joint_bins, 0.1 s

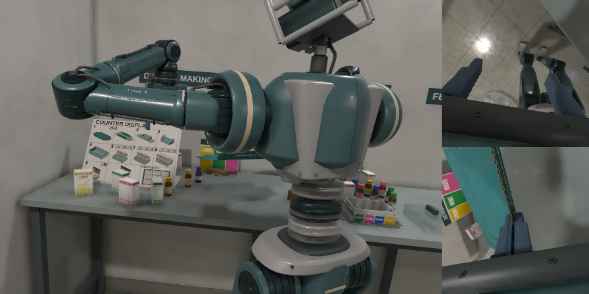R joints 115 33 -126 125 -123 65 16, 469 -133 206, 58 -3 -81, -81 6 -58, 1. L joints 94 72 -65 127 110 -112 60, 318 288 343, 0 -1 -100, 0 -100 1, 90. Torso joints 489. Base. Camera -551 518 482, 88 -42 -21, -42 -91 7

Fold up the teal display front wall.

128 127 129 129 128 129 130 0 128 128 128 128 128 128 128 209 128 128 128 128
